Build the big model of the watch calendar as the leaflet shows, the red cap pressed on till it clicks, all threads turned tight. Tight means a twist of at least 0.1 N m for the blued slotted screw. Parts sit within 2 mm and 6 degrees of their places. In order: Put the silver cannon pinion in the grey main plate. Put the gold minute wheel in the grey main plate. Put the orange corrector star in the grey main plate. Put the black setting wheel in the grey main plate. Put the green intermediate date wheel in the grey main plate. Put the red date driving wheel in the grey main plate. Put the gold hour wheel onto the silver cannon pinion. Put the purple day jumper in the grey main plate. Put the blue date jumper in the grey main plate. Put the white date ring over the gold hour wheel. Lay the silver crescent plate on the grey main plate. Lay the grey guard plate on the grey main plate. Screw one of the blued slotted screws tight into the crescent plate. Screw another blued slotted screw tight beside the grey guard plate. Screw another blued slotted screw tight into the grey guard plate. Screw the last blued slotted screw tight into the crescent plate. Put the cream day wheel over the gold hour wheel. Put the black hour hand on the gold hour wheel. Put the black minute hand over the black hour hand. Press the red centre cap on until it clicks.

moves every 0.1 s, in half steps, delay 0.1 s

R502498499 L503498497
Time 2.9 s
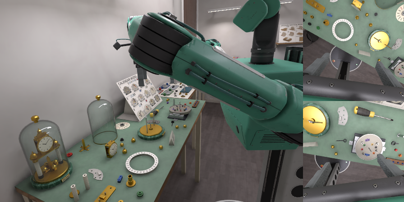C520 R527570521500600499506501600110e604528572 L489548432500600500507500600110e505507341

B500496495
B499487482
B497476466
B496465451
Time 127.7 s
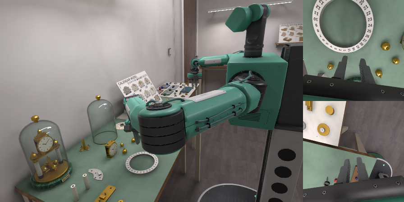C520 R583612613500600500600500500017e676556604 L478624430506599511413500550029e503552338

L444524453
L466524469
L485516486
hold
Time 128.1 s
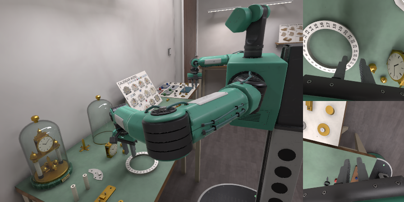C520 R583612613500600500600500500017e676556604 L467630421506599510413500550029e506554335

L502498500
hold
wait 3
L502498500
hold
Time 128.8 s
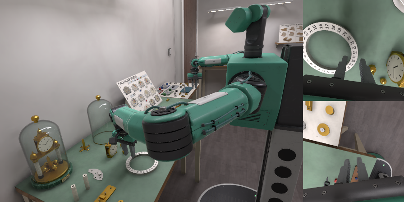C520 R583612613500600500600500500017e676556604 L466630421506599510413500550029e506554335

L502500500
hold
hold
L500508500
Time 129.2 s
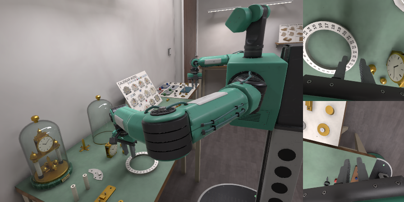C520 R583612613500600500600500500017e676556604 L467630421506599510413500550029e506554335

L500518500
L500522500
L502518499
L502510499
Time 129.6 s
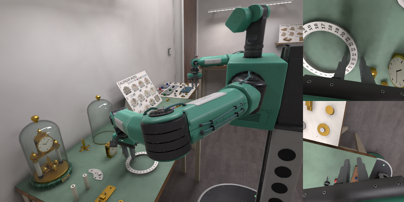C520 R583612613500600500600500500017e676556604 L466634422506599510413500550029e505555336

L500504498
hold
hold
L502498499500500500471
hold
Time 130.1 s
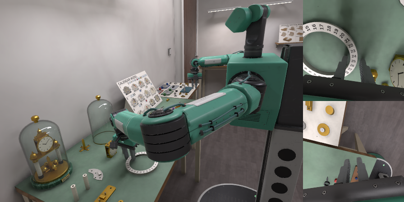C520 R583612613500600500600500500017e676556604 L466635421506599510413500550029e505555336

hold
L500500500
hold
hold
L502500499
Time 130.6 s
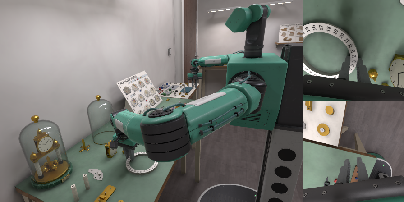C520 R583612613500600500600500500017e676556604 L466635422506599510413500550016e505555336

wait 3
L502478499
L504452501
L510422509
L520402519e499470504
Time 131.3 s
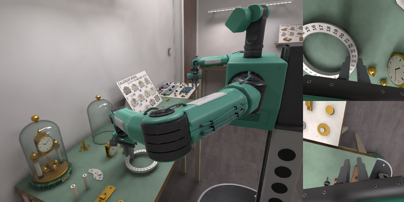C520 R583612613500600500600500500017e676556604 L466630422506599510413500550016e506554335

L532396539500502500500e490464516
L545404559e481464528
L556418574500502498500e470466544
L561430585500504498500e463464557
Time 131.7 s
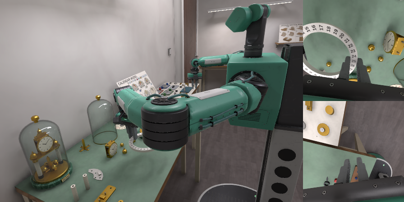C520 R583612613500600500600500500017e676556604 L473610430505599510414499550016e504547337

L564442592e458466570
L567452597500502500500e457464580
L566460601500502500500e457466590
L563468602500504500500e460464601
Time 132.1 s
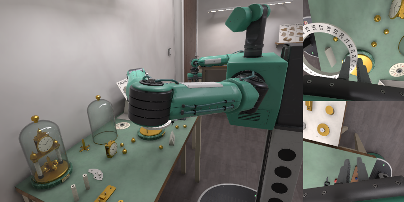C520 R583612613500600500600500500017e676556604 L486597450506599510415500552016e496539352

L560476606e465464609
L560480608502502499500e470470612
L560484608502502499500e475478615
L555488609500504500500e482480623
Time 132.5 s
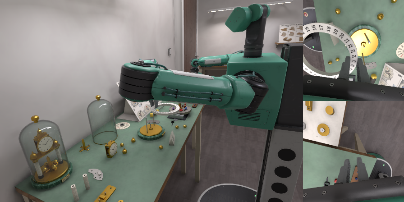C520 R583612613500600500600500500017e676556604 L500591473506599510416500554016e489532375

L553492612500504500500e489486627
L552496614e498488625
L550500613502502499500e506494625
L546502612e513498623
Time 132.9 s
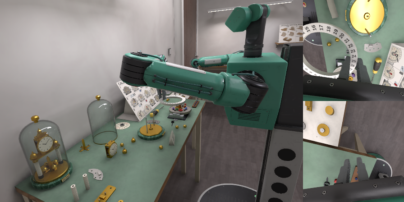C520 R583612613500600500600500500017e676556604 L512590498507599509417500555016e486528402

L542508613502504500500e521506625
L540514615e527512622
L536522614502502500500
L532532611502502500500
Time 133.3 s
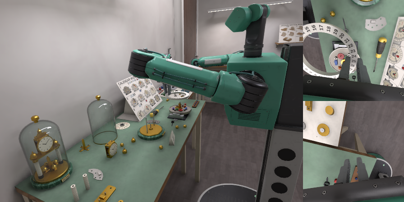C520 R583612613500600500600500500017e676556604 L523593527507599509418500557016e493529435

L528550604
L525566591
L515582557
L505590522
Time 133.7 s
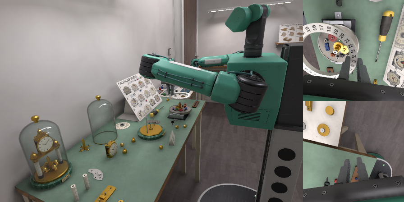C520 R583612613500600500600500500017e676556604 L528603547507599509419500558016e499536452

L500576502
L497552495
L499524496
hold
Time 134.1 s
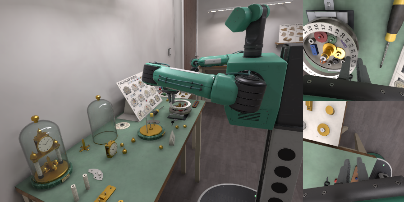C520 R583612613500600500600500500017e676556604 L529619550507599510419500558016e500545456

hold
hold
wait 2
L501496496
L500496494
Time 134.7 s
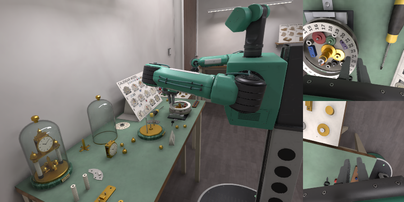C520 R583612613500600500600500500017e676556604 L529620550507599510419500558016e500546456

hold
hold
hold
L501500496
L501500494
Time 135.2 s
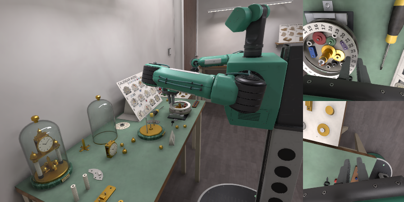C520 R583612613500600500600500500017e676556604 L529620549507599510419500558016e500546456

L500502494
L499506496
L501510496
L502508499
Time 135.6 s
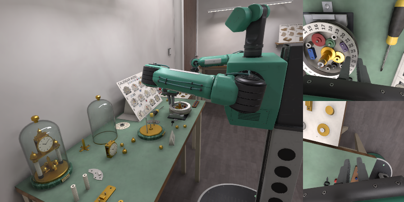C520 R583612613500600500600500500017e676556604 L529621549507599510419500558016e499546455

L502508499
L501508496
L501508496
L501510496
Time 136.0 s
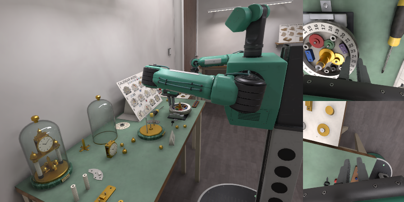C520 R583612613500600500600500500017e676556604 L529624549507599510419500558016e499548456

L500508498500502500500
hold
L501500496
hold
L501498496
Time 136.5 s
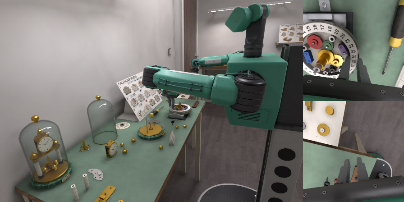C520 R583612613500600500600500500017e676556604 L529625549507599509419500558016e499549456

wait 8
L501498496500500500510
L501498496500500500505
hold
hold
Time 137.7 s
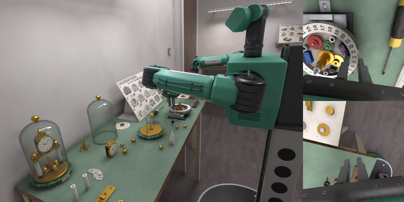C520 R583612613500600500600500500017e676556604 L529625549507599509419500558021e499549456

L502492499
L500474498
L498454493
L486434480
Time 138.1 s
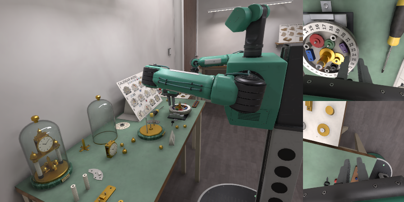C520 R583612613500600500600500500017e676556604 L529622549507599509419500558021e499547456

L474424463500496500512
L459430434500488500500
L447442415500476500500
L440454403500462500500
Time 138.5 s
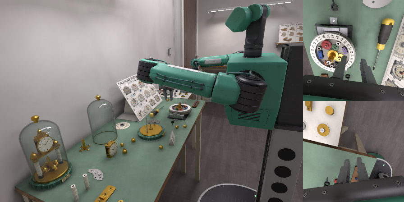C520 R583612613500600500600500500017e676556604 L522607539506599510415500553033e495539446

L438462400500450500500
L437470398500446500500e477466395
L437474396498446500500e483470395
L437478396499446498500e489476396
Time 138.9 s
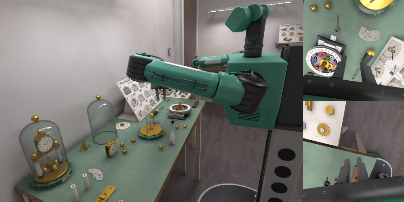C520 R583612613500600500600500500017e676556604 L506599515501599512401500514033e487529417

L437482396500446500500
R500498498 L438484394500446500500
L438488394498446500500
L438490394498446500500
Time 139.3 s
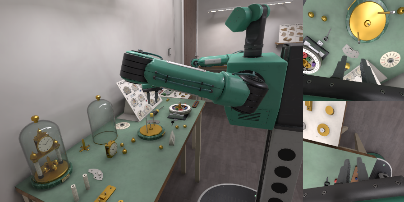C520 R583612613500600500600500500017e676555604 L494596495498599512402500478033e487527399

L438492394500446500500e515496405
L436496393500448500500e519498408
L438496394498448500500
L438500394498446500500
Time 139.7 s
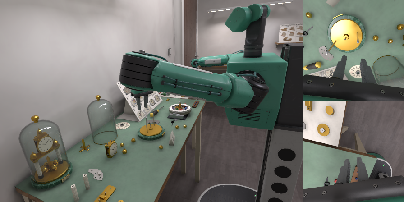C520 R583612613500600500600500500017e676556604 L480595472493599510419501442033e490526377

L436504393500446502500
L436506391500446502500e528512427
L438508392498446500500
L440512394498446500500
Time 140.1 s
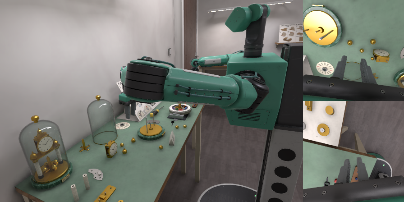C520 R583612613500600500600500500017e676556604 L466596449490599507449501414033e495529358

L439518396500448500500
L439524396500448500500e525522450
L439530396498446501500e523520458
L443536399498446501500e519522466
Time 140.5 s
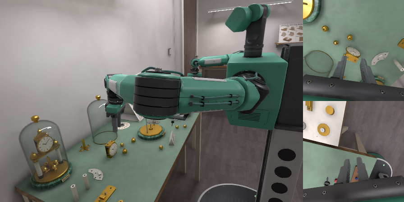C520 R583612613500600500600500500017e676556604 L450601424488599501493501400033e503535343

L446546402500446500500e515526471
L448558409500446500500e509526480
L456572419498448501500
L467582440498452501500
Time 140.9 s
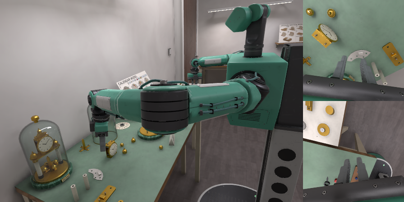C520 R583612613500600500600500500017e676556604 L440612407489599497528500404033e505540338

L481584462500458502500
L494566482500474502500e490532506
L501544494e493528504
L502520499500498500500
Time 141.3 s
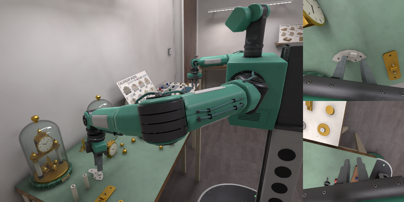C520 R583612613500600500600500500017e676556604 L436629400490599494551500414033e504548338

hold
L502498500
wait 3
L502498500
L503498503
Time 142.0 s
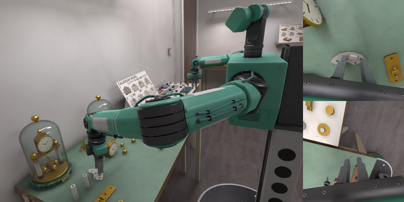C520 R583612613500600500600500500017e676556604 L436630400490599494552500414033e504548338

hold
hold
hold
L495508495500502500500
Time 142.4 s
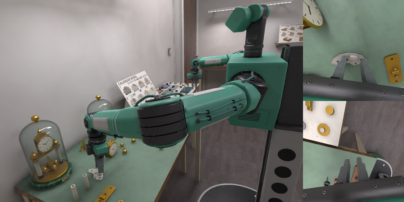C520 R583612613500600500600500500017e676556604 L437630400490599494552500414033e504548338

L492516492500506500500
L496520493
L499520498
L500512498
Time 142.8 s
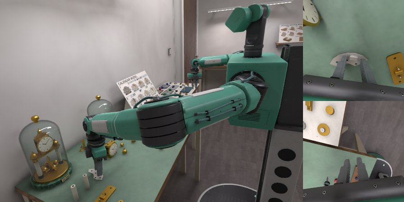C520 R583612613500600500600500500017e676556604 L435633399490599494549500413033e503549339

L502504499
hold
hold
L502498500502500500467
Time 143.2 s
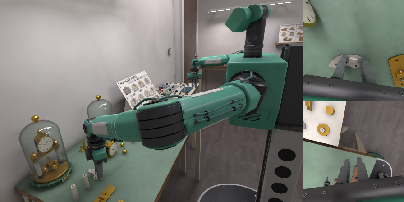C520 R583612613500600500600500500017e676556604 L435635399490599494549500413033e503550339

hold
L500500498
L500500498
hold
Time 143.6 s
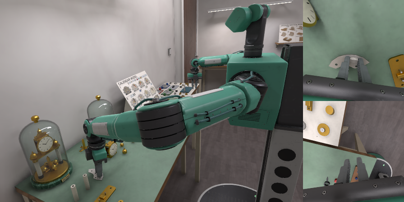C520 R583612613500600500600500500017e676556604 L435635399490599495549500413019e503550339

hold
L502476500
L503448503498502500500
L513418515500516500500
L527402531500530500500e510470492
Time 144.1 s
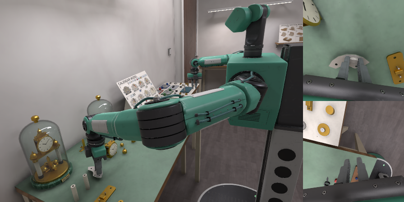C520 R582612613500600500600500500017e676556604 L435630399490599494549500413019e504548338

L545404550500542500500e507468498
L562416567500550500500e504472501
L573432580500554500500e498476508
L578442585500556500500e492474517
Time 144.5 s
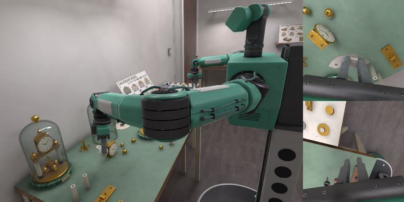C520 R583612613500600500600500500017e676556604 L444610410488599497521500402019e506542337

L581452588500556500500
L585460591500554498500
L584466593500554498500
L583470597502556499500e472470553
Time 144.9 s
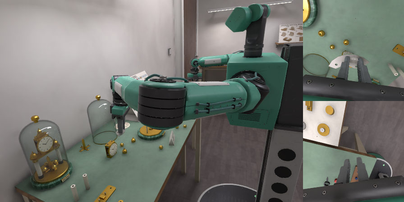C520 R583612613500600500600500500017e676556604 L462600429488599502480499402019e503537341

L583476597502556499500e470468563
L583478597500554500500e468468572
L583480599500554500500
L582484601502554499500
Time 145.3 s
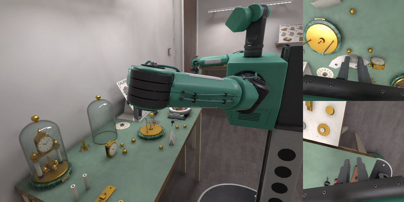C520 R583612613500600500600500500017e676556604 L479594450490599506442499419019e497531354

L580488600502554499500
L578490600502554500500e473480602
L578492602502554500500e477480610
L577494604500554498500e480488613
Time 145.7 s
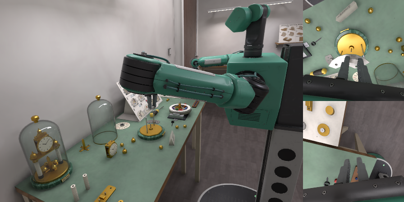C520 R583612613500600500600500500017e676556604 L497592472493599510414499449019e490526374

L575498603500554498500e487496620
L575502603502556500500e492504622
L573506603502554500500e498510623
L571510602502554499500e505516623
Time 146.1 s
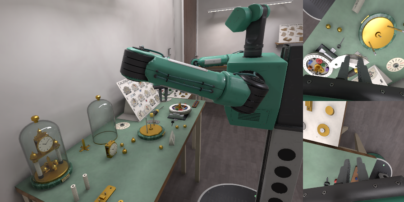C520 R583612613500600500600500500017e676556604 L513592495498599511401500488019e488524400

L570516602502554499500e511522620
L568526599502552500500e518530620
L563542594502544500500e523538615
L554558581502534500500
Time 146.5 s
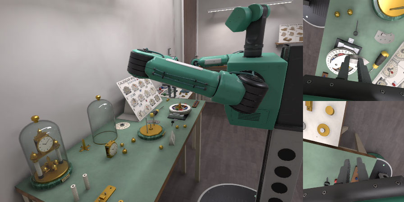C520 R583612613500600500600500500017e676556604 L529596518503599511404500529019e490528427

L533578549502518500500
L515586516
L502576499
L499554496
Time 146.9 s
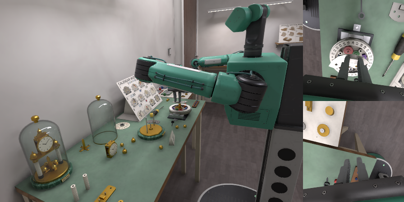C520 R583612613500600500600500500017e676556604 L537612530505599510410500544019e493538442

L501526496
L502506499500500500500
hold
L501498496
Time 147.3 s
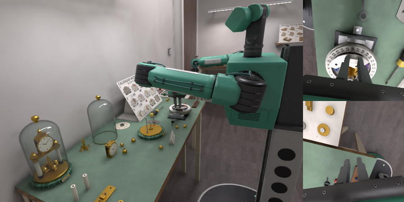C520 R583612613500600500600500500017e676556604 L537619530505599511410500543019e493542443

hold
L499502496
L499506498
L500508498
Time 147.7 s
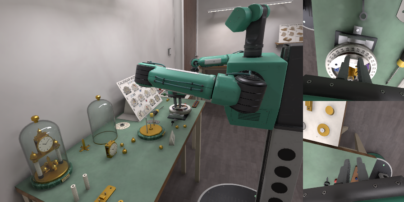C520 R583612613500600500600500500017e676556604 L537620530505599511410500543019e493542443

L503508497
L501508496
L501508496
L500504498
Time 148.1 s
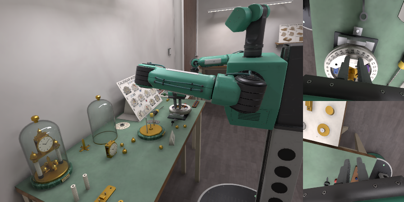C520 R583612613500600500600500500017e676556604 L537622530505599511410500543019e493544443

hold
hold
L500498498
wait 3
L500498498500500500510
L500498498500500500506
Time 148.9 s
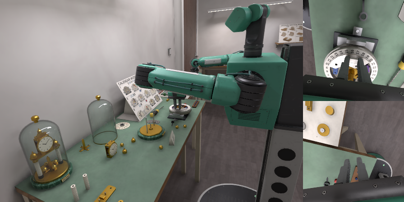C520 R583612613500600500600500500017e676556604 L537622530505599511410500543019e493544443

hold
hold
L501496496
L503482497
